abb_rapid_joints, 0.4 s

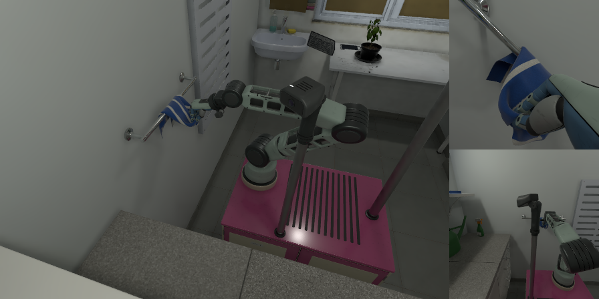R joints 21 -50 29 134 23 35 -1, 531 98 1060, 34 0 -94, 94 1 34, 0, tips 13 34 104, 18 43 106, 3 40 105, -10 39 103, -23 40 92. Camera 141 909 1701, 23 -71 -67, -95 -30 0
MoveAbsJ [20.7,-50.0,29.4,133.9,23.0,35.1,-1.1], vmax, fine, tool0;
g_MoveTo 0.0;
Set_thumb [12.8,34.2,104.2];
Set_index [17.5,42.9,105.7];
Set_middle [3.3,39.9,105.4];
Set_ring [-10.5,38.5,102.5];
Set_little [-22.8,40.3,92.1];

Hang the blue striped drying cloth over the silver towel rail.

MoveAbsJ [21.0,-49.5,30.4,135.6,23.9,32.9,-1.5], vmax, fine, tool0;
Set_thumb [16.6,65.6,86.3];
Set_index [15.7,24.5,96.3];
Set_middle [4.5,30.9,100.1];
Set_little [-22.7,41.1,92.1];
